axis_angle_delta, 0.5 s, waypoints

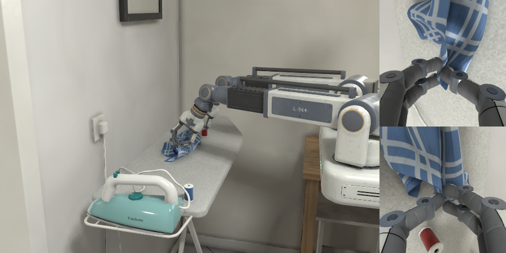R 666 -317 946, 53 -4 -85, 84 -7 53, 0, tips 0 -6 144, 12 8 146, -12 7 144. L 674 -87 947, 53 -3 -85, -84 6 -53, 0, tips 0 5 143, 12 -8 146, -12 -9 146. Camera 209 1355 1451, 27 -92 -28, -96 -28 0

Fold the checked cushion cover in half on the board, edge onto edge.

right position: -2.8 0.2 -3.1; thumb: 0.0 1.0 -0.6; index: 0.0 -0.9 -0.4; middle: 0.0 -0.6 -0.2
left position: -2.9 0.2 -3.1; rotation: 0.66 -0.75 0.01 0.5; thumb: 0.0 -0.9 -0.4; index: 0.0 0.9 -0.3; middle: 0.0 1.0 -0.4
